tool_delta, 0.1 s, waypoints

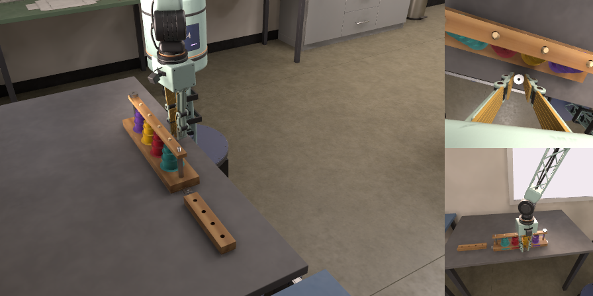R -150 723 1193, 0 100 -1, -59 0 80, 29. Base. Camera 1574, -1 56 83, 100 1 0

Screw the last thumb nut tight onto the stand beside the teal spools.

R510487484499500487471 B500500500
